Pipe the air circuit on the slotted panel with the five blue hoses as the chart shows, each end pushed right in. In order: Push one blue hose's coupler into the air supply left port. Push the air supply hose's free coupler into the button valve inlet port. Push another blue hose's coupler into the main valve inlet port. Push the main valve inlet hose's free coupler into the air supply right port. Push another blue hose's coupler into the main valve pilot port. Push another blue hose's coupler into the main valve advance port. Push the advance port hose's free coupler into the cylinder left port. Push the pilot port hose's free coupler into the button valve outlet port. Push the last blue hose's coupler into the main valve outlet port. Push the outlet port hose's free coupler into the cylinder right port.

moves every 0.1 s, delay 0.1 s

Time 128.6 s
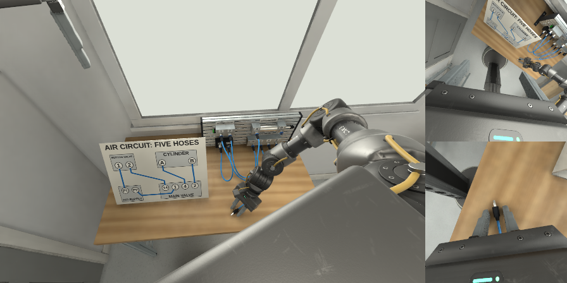C552 R525699312461586468437500578030e590590344 L436534310500600500589500546110e428462238 E473551

hold
R499501500500500500500
hold
hold
hold
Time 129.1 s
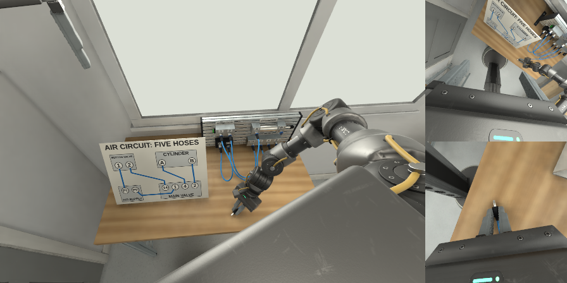C552 R525699312461587469437500578012e590590345 L436534310500600500589500546110e428462238 E473551

R499492500
R500483500500501500500
R506478502500504500500
R513477504499508500500
R521481505499512499500e528481493
R526487507499515498500e531484488
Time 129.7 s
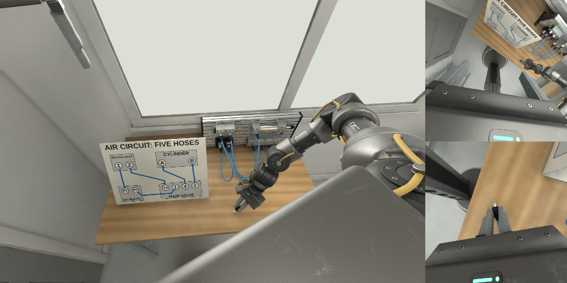C552 R528691312460587471442500582012e597584344 L436534310500600500589500546110e429462237 E473551

R529489508499517499500e537488480
R531489508499518499500e540487476
R531488509499518498500e537485476
R530488508499518498500e531484478
R530488508499518498500e528482479
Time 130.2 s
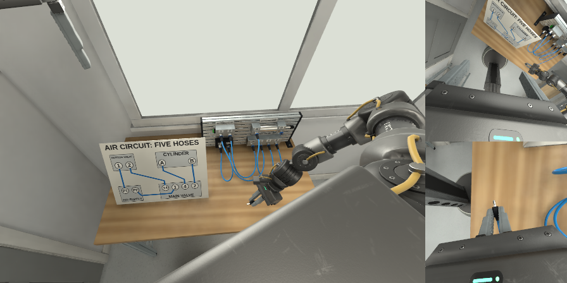C552 R543684317455588483471503596012e616576334 L436534310500600500589500546110e428462238 E473551

R530488508499518499500e526482478
R530488508500518499500
R530488509500518498500
R530488509500518498500
R529488509500518499500
